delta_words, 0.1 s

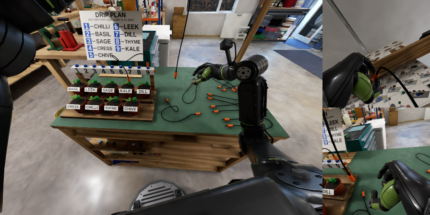R 146 288 443, -71 69 16, 22 -1 98, 19, tips 17 23 106, 17 71 108, 6 44 74, -10 40 66, -21 39 60. L 28 -179 526, 31 1 95, 0 100 0, 2, tips 18 -33 107, 19 -56 108, 6 -45 63, -11 -43 56, -22 -42 50. Base. Camera 493, 0 74 67, 100 0 0

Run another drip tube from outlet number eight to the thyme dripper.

R left 34 up 4 away 8 tipaway 2 tipleft 3 open 1t500500500i500500500m500499499r500500499l500500500 L left 1 close 2t501495498i501506496m500500500r500500500l501500500 B500500500
